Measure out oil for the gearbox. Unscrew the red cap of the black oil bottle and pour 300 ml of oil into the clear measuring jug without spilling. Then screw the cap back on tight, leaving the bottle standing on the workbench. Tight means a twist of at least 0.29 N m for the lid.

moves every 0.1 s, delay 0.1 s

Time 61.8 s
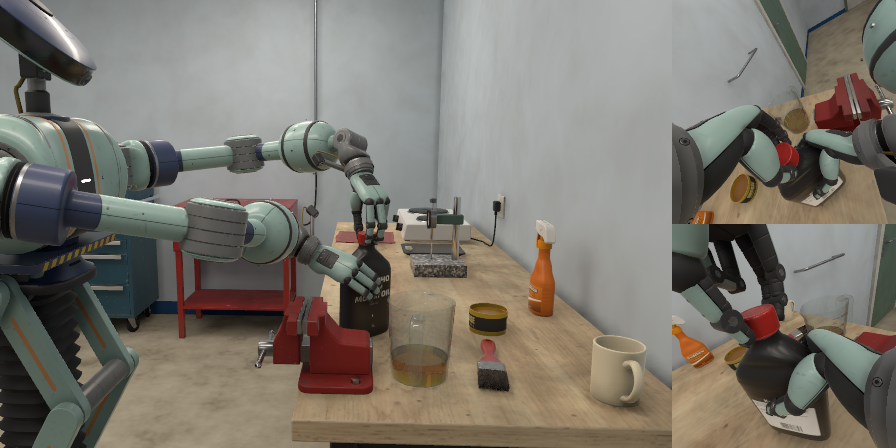C510 R518582540561566544559500419049t515508625i520572625m504572625r487572622e449537462 L517554540500600500455500589032t516478624i524431626m506429625r490457555e437514606

Lt501500500i500499500
Lt500501500m500499500
Lt500503500i500496500m500497500
Lt499507500i499492500m500492500r500502504
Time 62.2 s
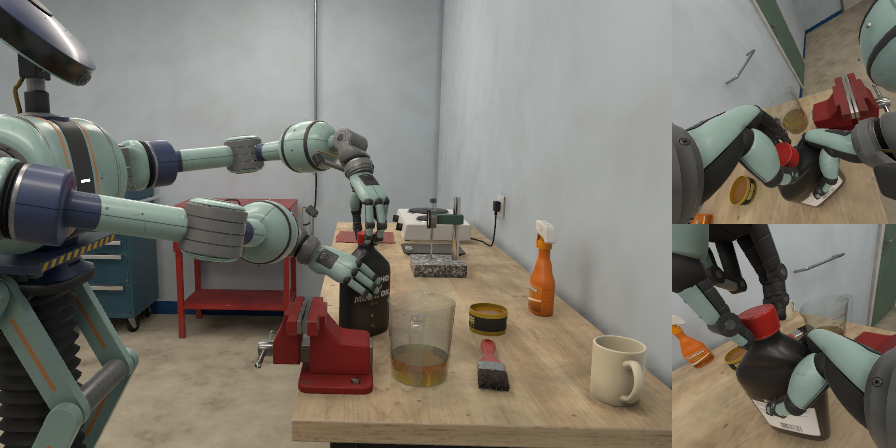C510 R517582540561566544559500419049t515508625i520572625m504572625r487572622e449537462 L517554540500600500455500590036t516480624i524430626m506428625r490457555e437514606

Lt499507500i499491500m501490500r500501505
Li500495500m501494500r500501505
Lt500501500m500499500r500501506
Rt499542490r501493498 L498499500m500502500
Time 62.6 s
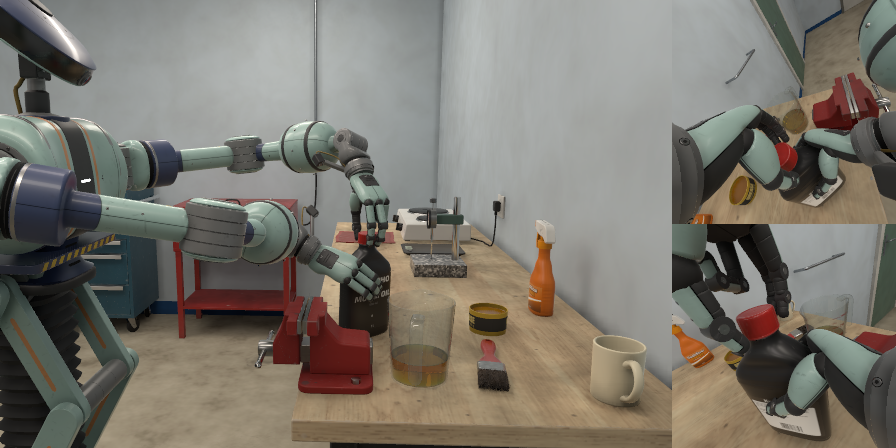C510 R517582540561566544559500419049t515508625i520572625m504572626r487572622e449537462 L517554540500600500455500590051t515486624i524421626m506418625r490458561e437514606

L498499500500494500500r500501504
R498500499 L498499500500480500500r500501502e502493497
L498499500500469500500
R497501499 L498499500500464500500
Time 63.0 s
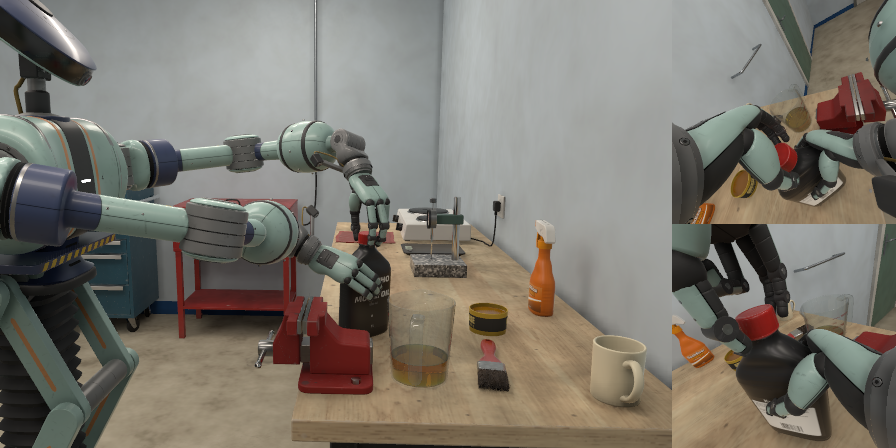C510 R518582540561566544559500419049t515508625i520572625m504572625r488572622e449537461 L517555540499600500439499580050t515486624i524421626m506420625r490460566e435511609

R498502499 L499499499500463499500
L500499500500462499500e506483490
R499503499 L500499500500462500500
R499504499 L500499500500461500500
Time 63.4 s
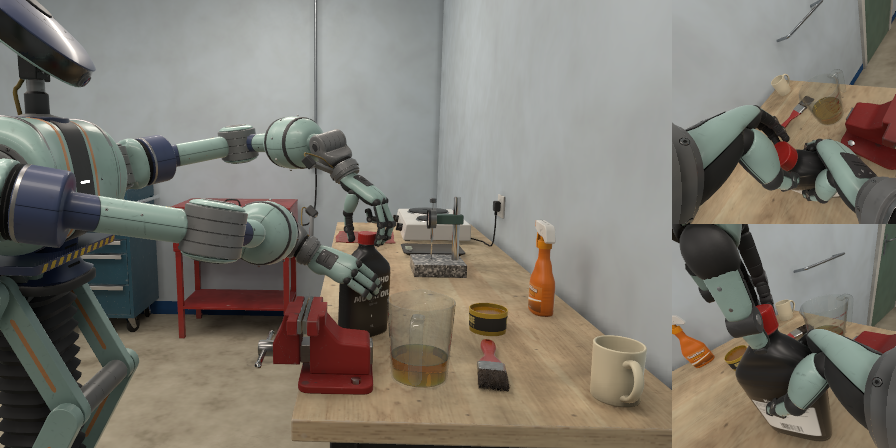C510 R517582540561566545559500419049t515508625i520572625m504572625r488572622e449537461 L517554540500600500407500537050t515486624i524421626m506420625r490460566e434504608

L500500499500459500500e520490475
L500500500500455500500
L501499500500451500500e528490460
R499504499 L501501500500449500500
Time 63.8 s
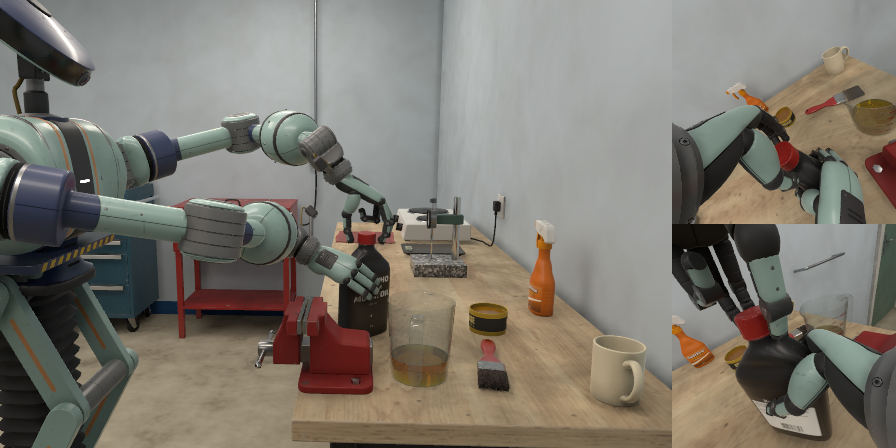C510 R517582540561565544559500419049t515508625i520572625m504572625r488572621e449537462 L517554540500600500403499476050t515486624i524421626m506420625r490460566e440499599

L501500500501448500500e530496449
L500500500501447500500
L500500500500448500500
L499502500500447500500e523501442
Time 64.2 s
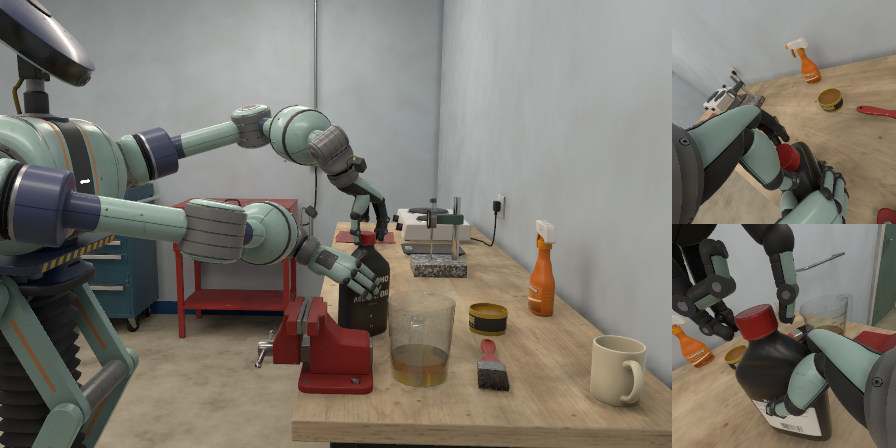C510 R517582539561565545559500419049t516508625i520572625m504572625r488572621e449537461 L518554540500600500446500416050t515486624i524421626m506420625r490460566e450497581

L499501500500453500500e517495444
L499498500501472499500
L499500500500490500500
Rt497542490i500479494m500486495r500495499
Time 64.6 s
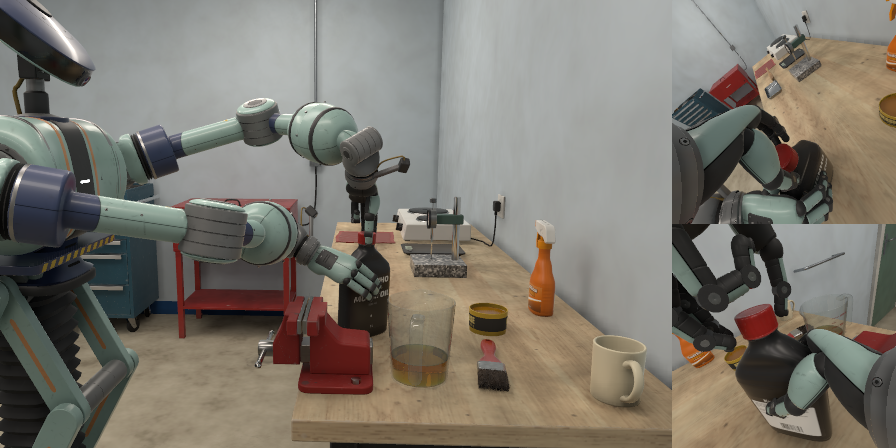C510 R517582539561565545559500419049t516508625i520572625m504572625r488572621e449537461 L518554540501600500497500400050t515486624i524421626m506420625r490460566e453494569

hold
hold
R500504499
L500501500
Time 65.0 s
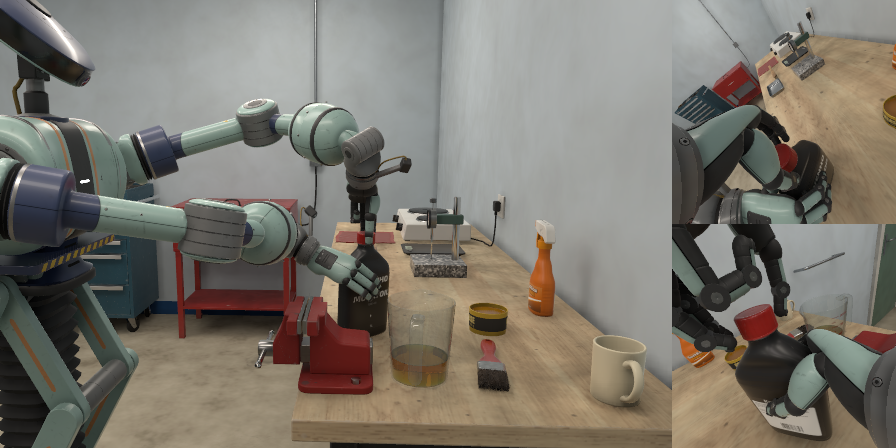C510 R517582540561565545559500419049t515507625i521571625m504572625r488572621e449537461 L518554540500600500497500400050t515486624i524421626m506420625r490460566e453495569

hold
L500501501
hold
hold
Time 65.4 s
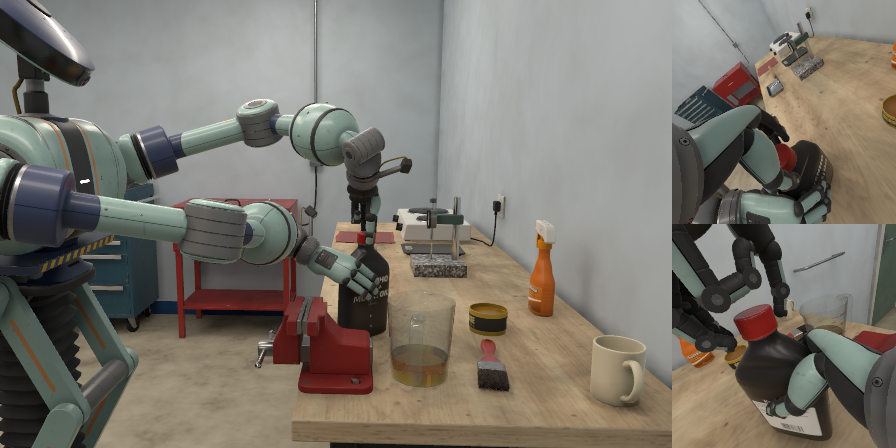C510 R517582540561565545559500419049t515507625i521571625m504572625r488572621e449537461 L518555540500600500497500400050t515486624i524421626m506420625r490460566e453495569

hold
L497498499
L496497499t500498500i500502500m500502500
L497497500t500495500i500505500m500505500
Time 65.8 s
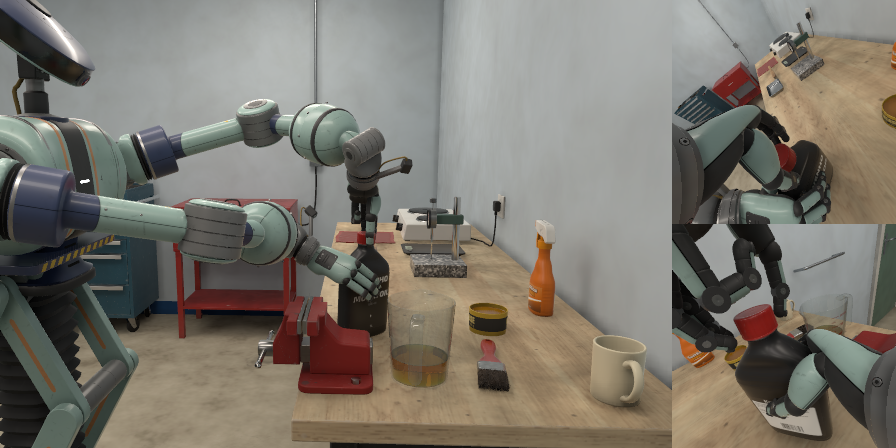C510 R517582540561565545559500419049t515507625i521571625m504572625r488572621e449537461 L518554540500600500497500400050t515486624i524421626m506420625r490460566e453494569

Li500506500m500505500
Lt500496500i500506500m500505500
Lt500496500i500506500m500505500
Li500506500m500505500
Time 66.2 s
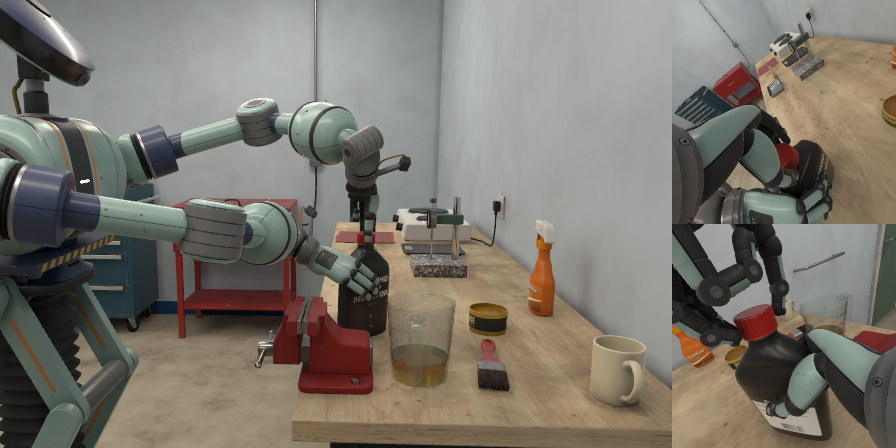C510 R517582540561565545559500419049t515507625i521571625m504572625r488572621e449537461 L517554540500600500497500400038t516481624i524428626m506426625r490460566e453494569

Lt499496500i500506500m500501500
Lt499496500i500501499
Lt501487498i499508498m500507498r500500499
Lt502473492i498515495m499515494r500500497
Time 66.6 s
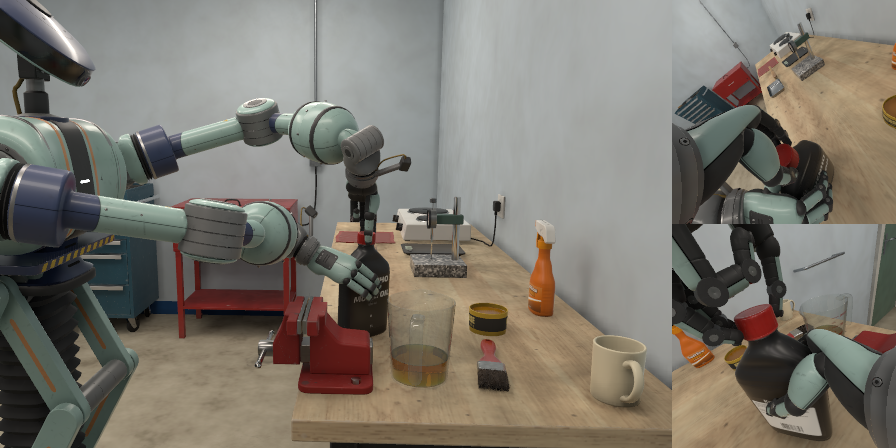C510 R517582540561565545559500419049t515507625i521571625m504572625r488572621e449537461 L518554540500600500497500400034t515478624i524431626m506427626r490460566e453494569

L498500500500503500500t504463486i497522493m499521492
L498501500500522500500r500500497e498498505
L498501500500543500500t504464485i496522493m500521492r500500497
L498501500500553501500i496521493
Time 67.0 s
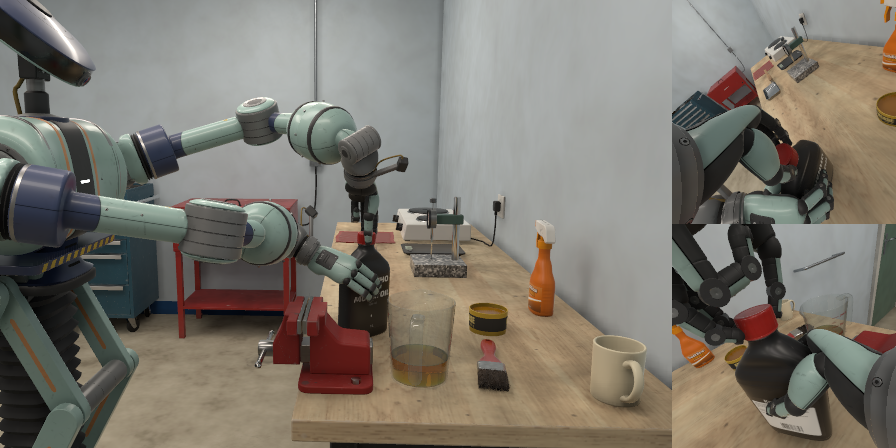C510 R517582539561565545559500419049t515507625i521571625m504572625r488572621e449537461 L518554540500600500476500403029t517476624i525433625m505430625r490460562e450491576

L498501500499556501500t502463485r500500497e485503538
L498502500499556501500
L498502499499553500500t501464485r500499497
L498502499500540500500e490514524
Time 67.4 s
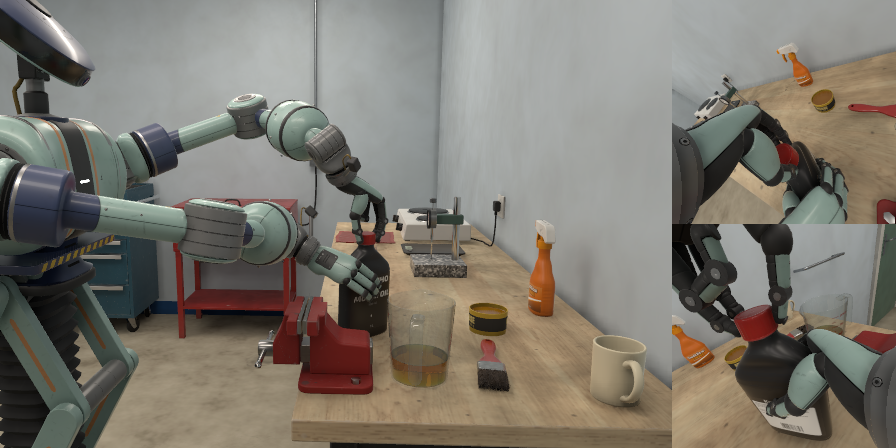C510 R517582540561565545559500419049t515507625i521571625m504572625r488572621e449537462 L517554540500600500413499450029t517476624i524433625m506430625r490460559e441493595

L498502499500528500500
L498502498499521500500r500499499
L498502498499519500500
L497502498500519500500e501507502
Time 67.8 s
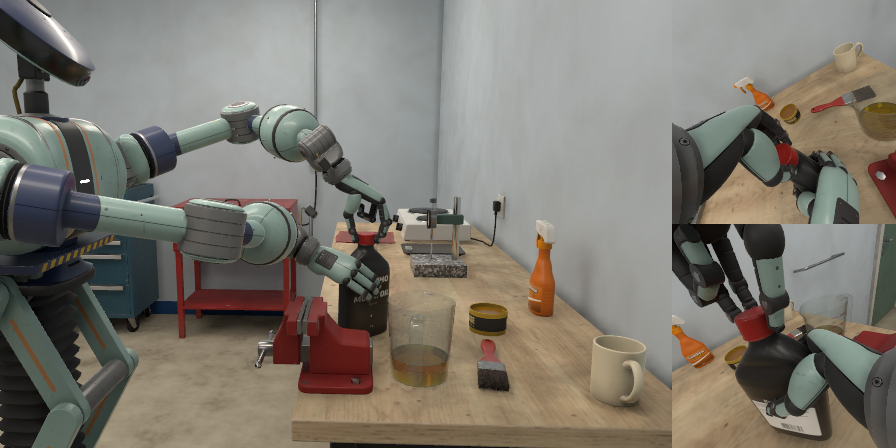C510 R517582539561565545559500419049t515507625i521571625m504572625r488572621e449537461 L517554539500600500401500490029t516476624i524433625m506429625r490458557e436496602

L497502499500519501500t502464486r500499499
L497502499499519501500
L498502499499519501500
L497502499499519500500
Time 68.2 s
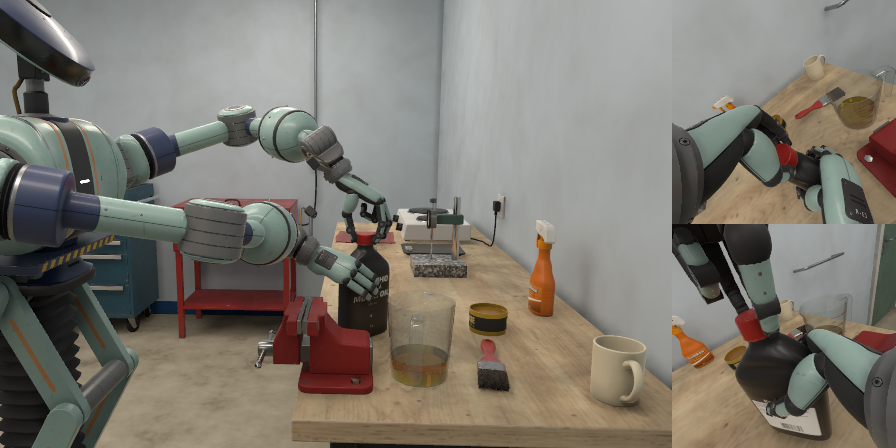C510 R517582539561565545559500419049t515507625i521571625m504572625r488572621e449537461 L516554539500600500402500518029t515475624i524433625m506429625r490457556e434497606

L497502499499520500500
L497502499499520501500
L498502499500520501500
L498503499500520501500
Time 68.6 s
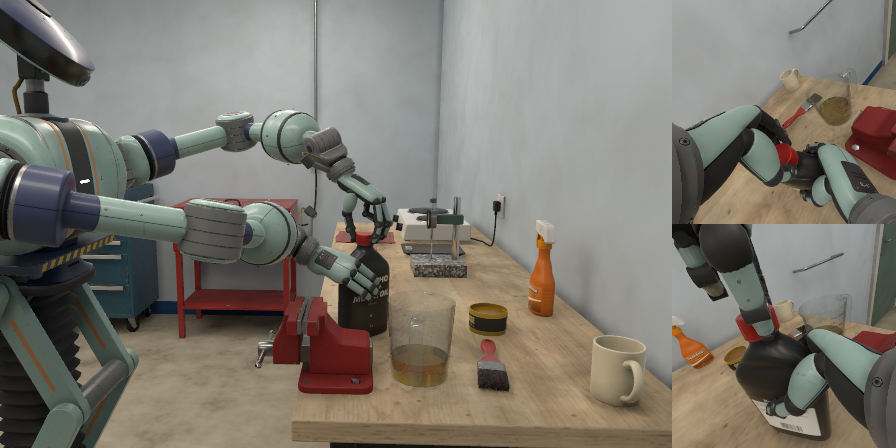C510 R517582539562565544559500419049t515508625i521571625m504572625r488572621e449537461 L516554539500600500411500545029t518475624i524432626m506430625r490457556e433501608

L497503499499519501500
L497502499499515501500
L497502499499510501500t495464485m500518492e510505491
L497503498499508501500
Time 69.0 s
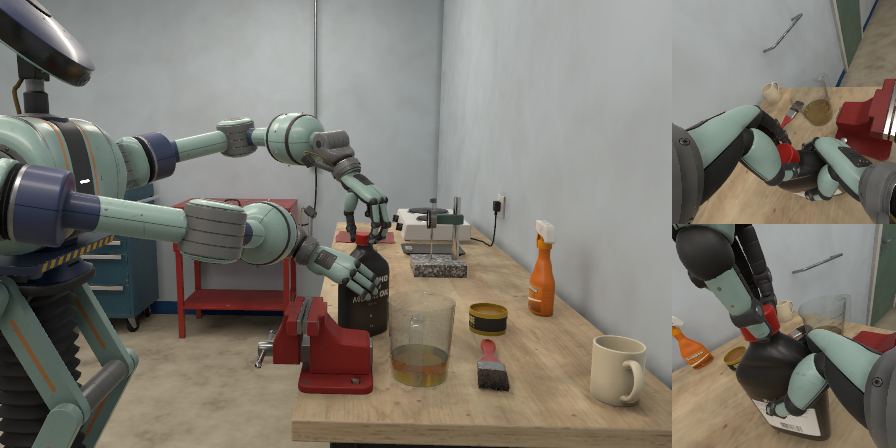C510 R517582539562565544558499419049t515508625i521571625m504572625r488572621e449537462 L516554539500600500423500564028t522475624i524432626m505431625r490457556e433503609

L497502498500508501500
L497502498500507501500t492465486
L497502498500507501500
L497502499499508501500
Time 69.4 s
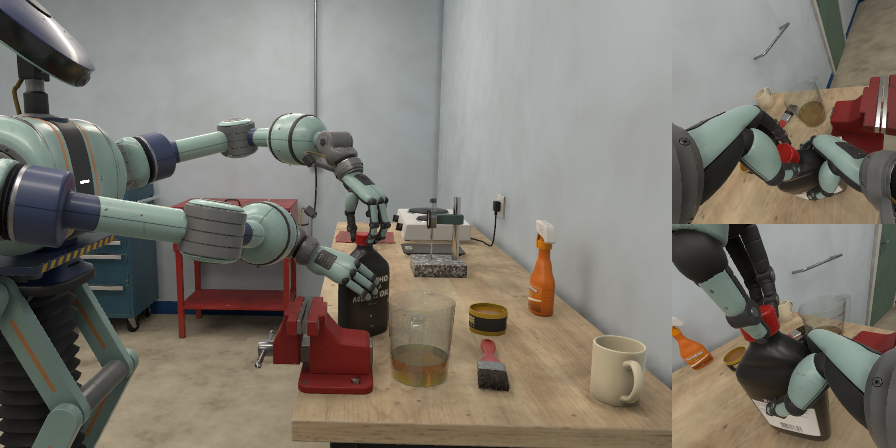C510 R517582539562565544558499418049t516508625i521571625m504572625r488572621e449537462 L516554539500600500429500571028t522475624i523432626m504431625r490457556e433504608

L497502499499508501500t490465486
R499500499500500500500 L499500500500498500500
hold
Lt489465485
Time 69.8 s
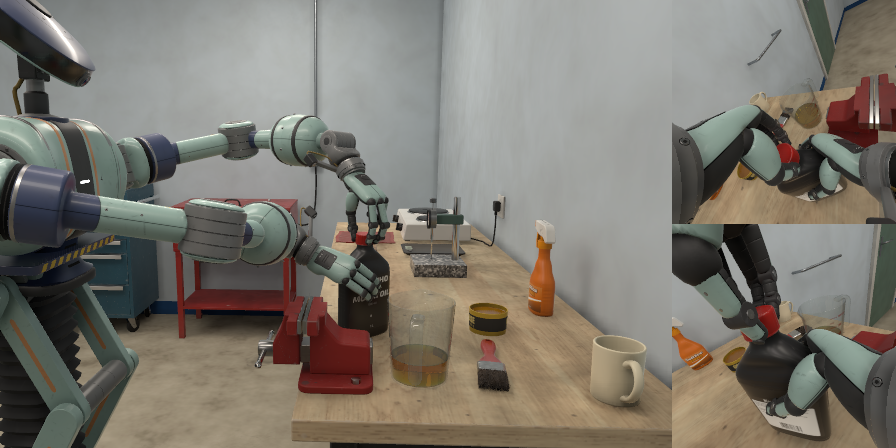C510 R517582539563565543557499418049t515508625i521571625m504572625r488572621e449537462 L516554539501600501430500572028t521475624i524432626m504431625r490457556e433504608

hold
hold
Lt496480494i499512496m501511496
Lt500498500i500501500m500501500
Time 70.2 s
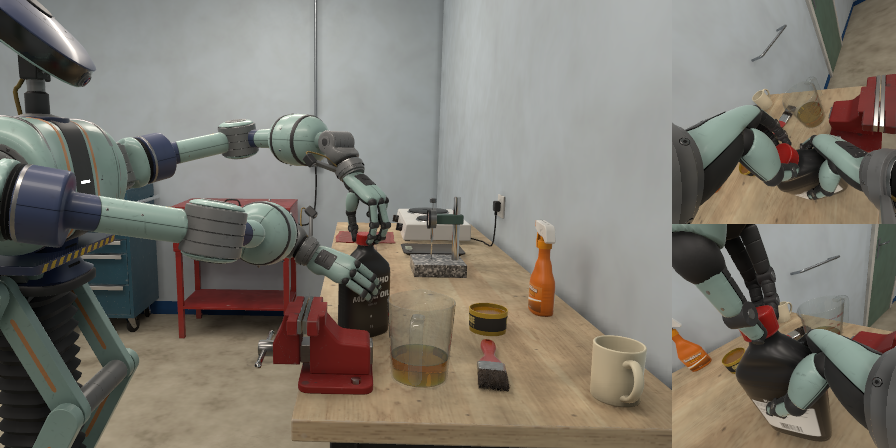C510 R517582539563565542557499418049t515508625i521571625m504572625r488572621e449537462 L516554539500600500430500571028t520475624i524432626m504431625r490457556e433504608

Lt500501500i500499500m500499500
Rt496542490m500487496r501494499
Lt499500500i500499500m500499500
L498500500500500500500t499501500
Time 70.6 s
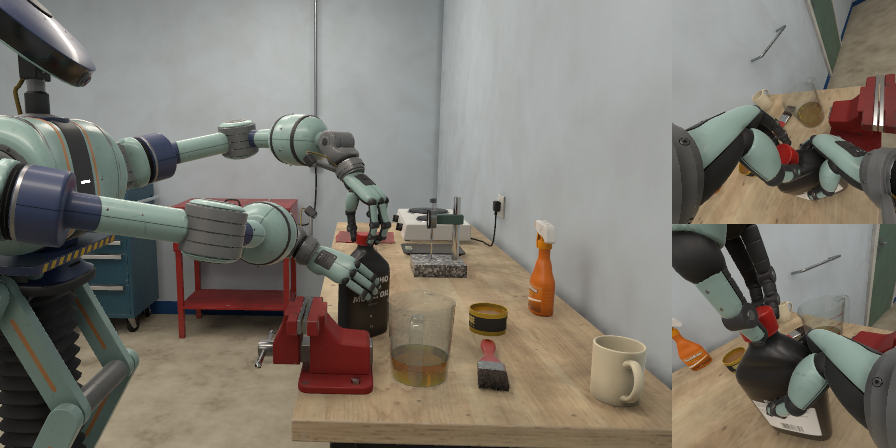C510 R517582539563565543557499418049t514507624i521571625m504572625r488572622e449537462 L516554539500600500431500572032t521477624i524431626m504429626r490457556e433505608

Lt499504500i500496500m500496500
Lt496508500i500492500m501491500r500502504
R499500499 Lt495510500i500489500m502489500r500503506
Lt496509500i500490499m502490499r500502508
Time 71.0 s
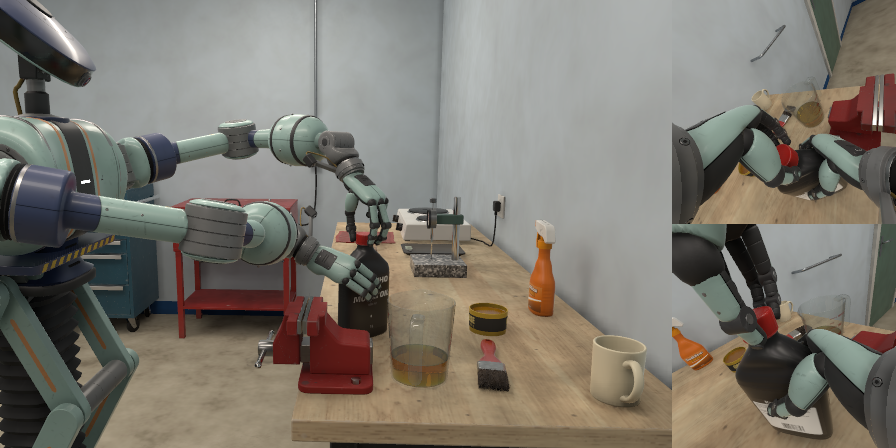C510 R517582539562565544558499418049t513507624i521571625m503572625r488572622e449537462 L516554539500600500431500572044t519483624i524425626m505422626r490459558e433505609

Lm501496499
Rt500542490i500480495 Li500497500r500500504
Lm500501500
hold
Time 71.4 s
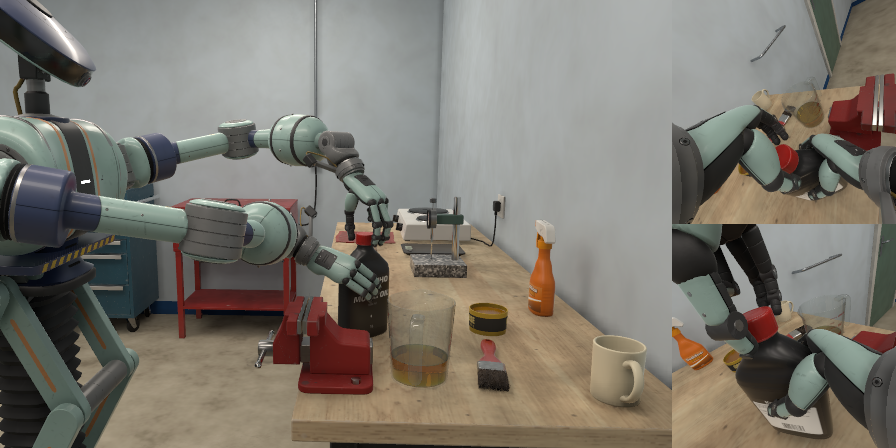C510 R517582539562565544558499418049t513507624i522571625m503572625r488573622e449537462 L516554539500600500431500572058t516490624i524417625m506416625r490460565e433505609

Rt499524497i499489497m500493498r500496499 L498494500
Rt500502500i499499500m500499500r500499500 L499484500
Rt500499500i500501500m500501500r500501500 L498474502500498500500t499502501i500498500m500498501
Ri500501500 L497468507500494500500
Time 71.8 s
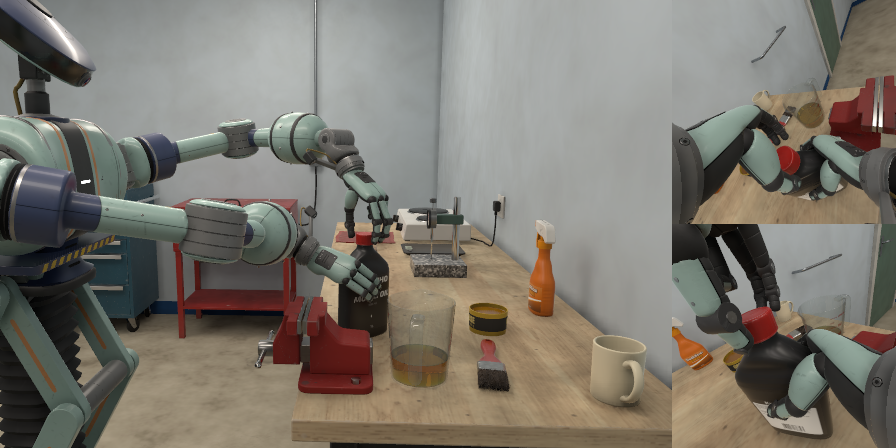C510 R517582539562565544558499418052t513505624i521572626m503573625r488573622e449537462 L516550540500600500430500572058t516490624i524416626m506417625r490460566e433503608

Ri500501500m500501500r500501500 L495471512500490500500t500502500i500498500m500497500e500487496
Rt499501500i500501500m500501500r500501500 L494478517500486500500t500503500i500497500m500496500
Rt499498500i500504500m500504500r500505500 L494486519500484500500t500503500i500496500m500496500
Rt500498500i500512500m500512500r500511500 L494489519500484500500t500505500i500495500m500495500
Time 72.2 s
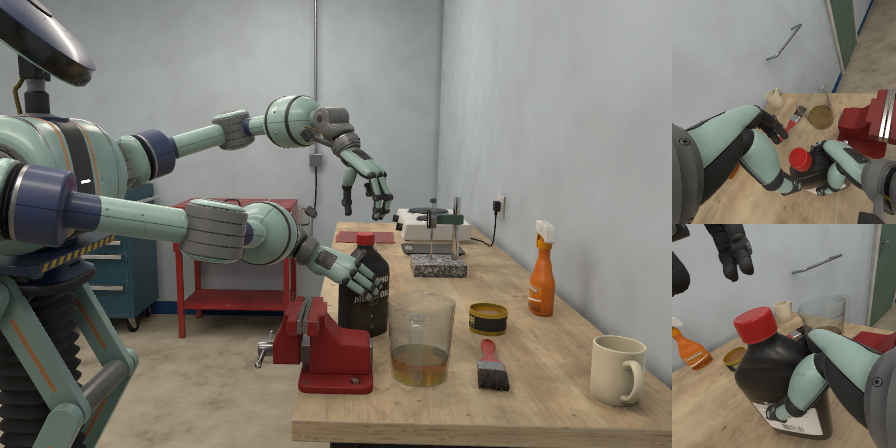C510 R517582539562565543558499418056t514503624i521574626m503575626r488575622e449537462 L515539545500600500419500559065t515493625i524413626m506413625r490460566e428498611

R495497497t501501500i500509500m500509500r500509500 L495489519500485500500t500502500i500497500m500498500
R488492491t502500500i500509499m500508499r500508500 L494488520501485500500t500505500i500495500m500496500
R480485485i500505500m500504500r500505500 L494489518501485500500i500497500
R472480480t502497500i500507500m501506500r500507500 L494490514500487500500t500505500i500495500m500495500
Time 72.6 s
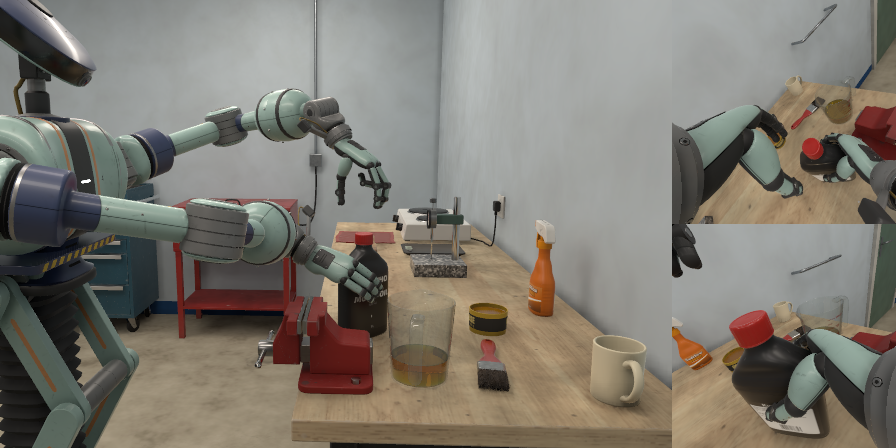C510 R514581537562565543558499418068t515502624i521585625m503585625r488586622e451536457 L513535554500600500408500540075t515498625i524408626m506408626r490460566e423496615

R468475478t501499500i500504500m501504500r500504500 L495493510500491500500
R469470479t500496501i500505500m500506500r500505500
R473465482t499493500i500507500m500507500r500507500
R478460485t499495500m500506500
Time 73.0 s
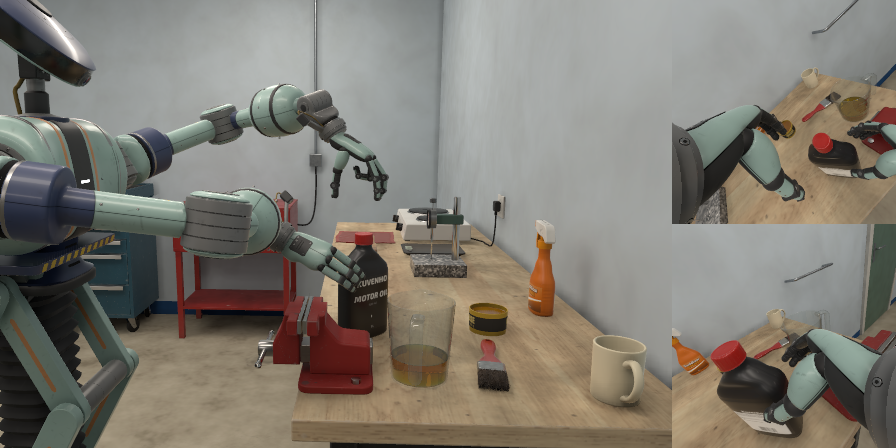C510 R502570528562565544558499418078t515498625i521592626m504592625r488592622e454530447 L512533557500600500404500529083t515502625i524404626m506404626r490460566e421495616

R483461489t500499500e503476489
R486467492e503474492 L498499500
R490477495t500502500 Le509499492
R494491498
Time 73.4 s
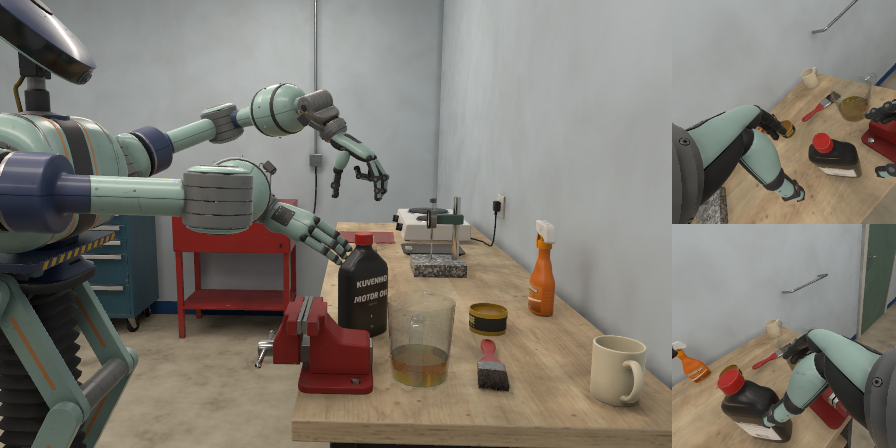C510 R496555523562565544558499418086t515496625i522597626m504596625r488597622e454520443 L512533557500600500405500530083t515502625i524404626m506404626r490460566e421495616

hold
hold
L498500500
hold
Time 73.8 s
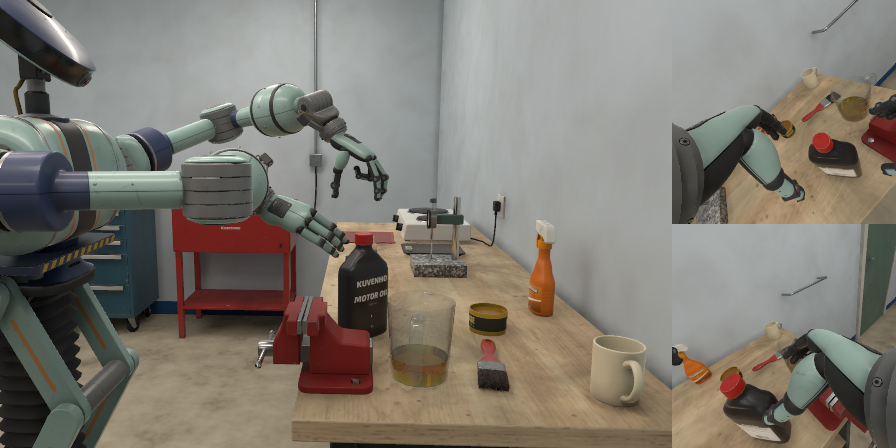C510 R496554523562565543558499418085t515497624i521597626m504596625r488597622e454519443 L512533557500600500405500530083t515502625i524404626m506404626r490460566e421495616

hold
L496498500
L496498500
hold
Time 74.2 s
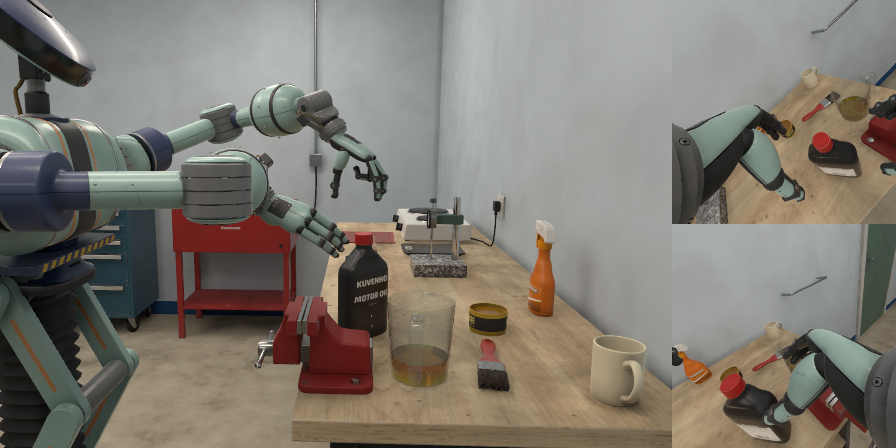C510 R495554523562565543558499418085t515497624i521597626m504596625r488597622e454519443 L512533557500600500405500530083t515502625i524404626m506404626r490460566e421495616

hold
hold
hold
hold
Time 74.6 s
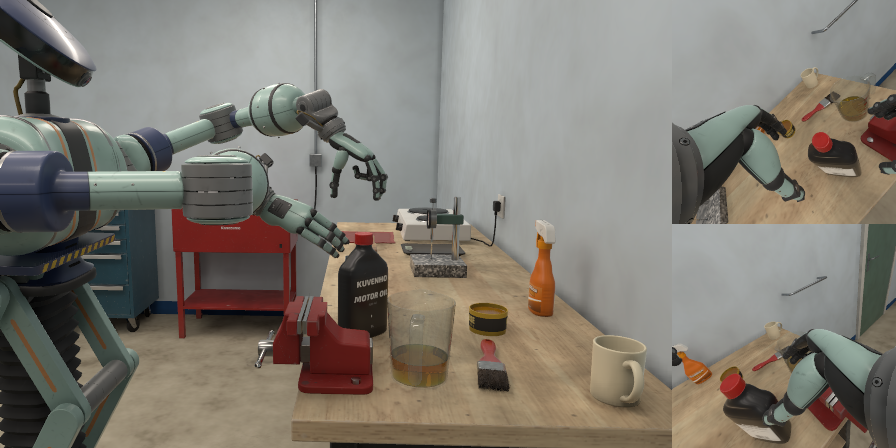C510 R495554523562565543558499418085t515497624i521597626m504596625r488597622e454519443 L512533557500600500405500530083t515502625i524404626m506404626r490460566e421495616

R498499500
hold
hold
hold
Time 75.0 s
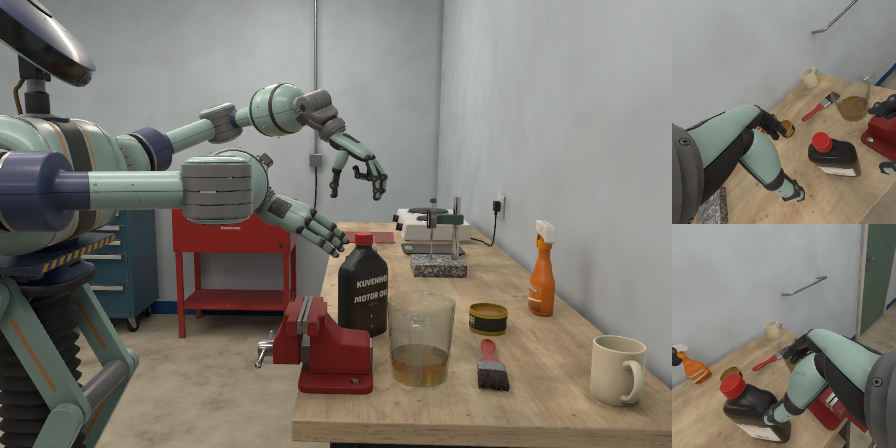C510 R495554523562565543558499418085t515497624i521597626m504596625r488597622e454519443 L512533557500600500405500530083t515502625i524404626m506404626r490460566e421495616

hold
hold
hold
hold
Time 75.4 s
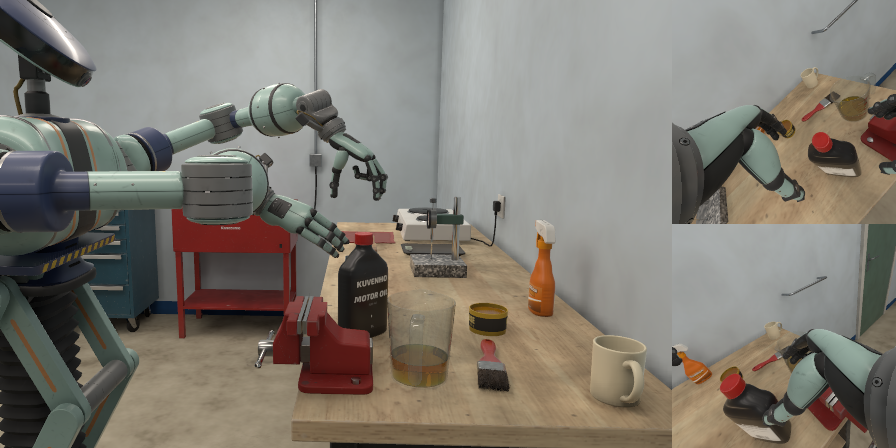C510 R495554523562565543558499418085t515497624i521597626m504596625r488597622e454519443 L512533557500600500405500530083t515502625i524404626m506404626r490460566e421495616

hold
hold
hold
hold
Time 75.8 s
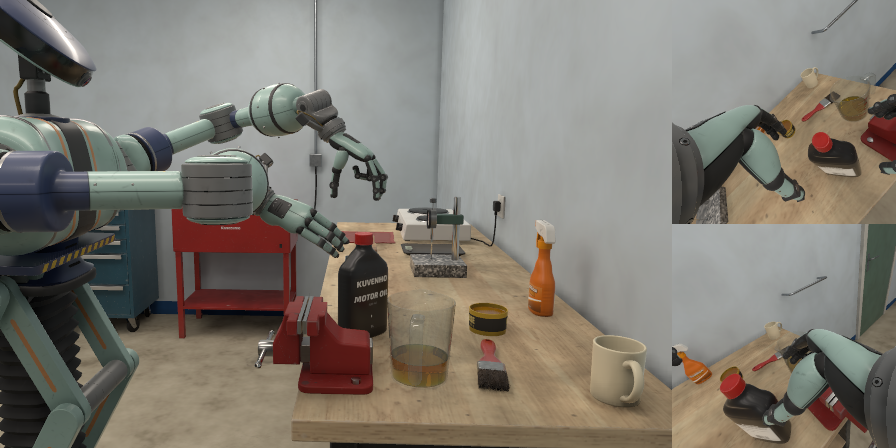C510 R495554523562565543558499418085t515497624i521597626m504596625r488597622e454519443 L512533557500600500405500530083t515502625i524404626m506404626r490460566e421495616

done
